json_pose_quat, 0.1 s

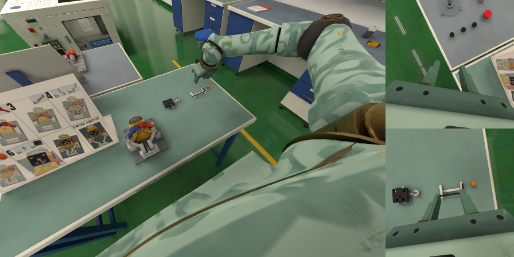R 598 -376 117, 45 -4 -89, 5 -100 7, 44. L 279 596 231, 29 36 -89, 79 -61 1, 44. Base. Camera 120 -37 529, 47 -29 -83, -52 -85 0
{"right": {"position": [0.598, -0.376, 0.117], "rotation": [0.030, 0.971, 0.035, 0.233], "gripper": 0.044}, "left": {"position": [0.279, 0.596, 0.231], "rotation": [0.100, -0.872, -0.428, -0.213], "gripper": 0.044}, "base": [0.000, 0.000, 0.000]}

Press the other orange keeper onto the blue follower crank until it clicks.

{"right": {"position": [0.615, -0.428, 0.101], "rotation": [0.025, 0.966, -0.043, 0.254]}, "left": {"position": [0.279, 0.597, 0.231]}}
